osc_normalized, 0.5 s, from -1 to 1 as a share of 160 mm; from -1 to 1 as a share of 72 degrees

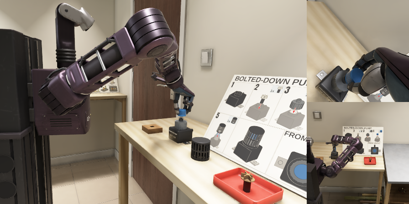R 474 -19 968, 0 -1 -100, 91 42 0, 24, tips 13 21 104, 20 57 106, 4 58 105, -8 35 48, -18 35 43. Base. Camera 223 -784 1128, 17 97 -16, 98 -17 3

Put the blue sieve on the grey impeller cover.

[0.004, 0.018, -0.030, 0.000, 0.000, 0.000, 0.77, 0.000, 0.000, 0.000, 0.000, 0.000, 0.000, 0.000, 0.000, 0.000, -0.006, 0.005, -0.005, 0.000, 0.000, 0.000, 0.000, 0.000, 0.000]
